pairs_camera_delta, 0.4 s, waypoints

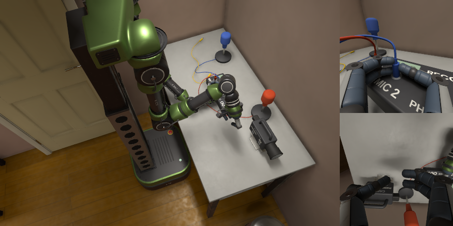R 300 43 1189, 9 52 85, -46 -74 50, 22, tips 0 -20 130, 12 19 130, -12 19 130. L 313 -182 1494, 60 -72 35, 80 55 -24, 8, tips 0 12 127, 12 -12 130, -12 -13 131. Base. Camera 2134, -9 -51 -85

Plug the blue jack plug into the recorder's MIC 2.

R: position x=+1 y=+0 z=+0 rotation rx=+0.0 ry=-0.1 rz=+0.0 grip=-1 thumb thumb_x=+0 thumb_y=+0 thumb_z=+0 index index_x=+0 index_y=+0 index_z=+0 middle middle_x=+0 middle_y=+0 middle_z=+0 | L: position x=+0 y=+1 z=+2 rotation rx=-0.1 ry=-0.2 rz=+0.2 grip=+18 thumb thumb_x=+0 thumb_y=+10 thumb_z=+2 index index_x=+0 index_y=-9 index_z=+0 middle middle_x=+0 middle_y=-8 middle_z=+0 | base forward=+0 left=+0 turn_left=+0.0
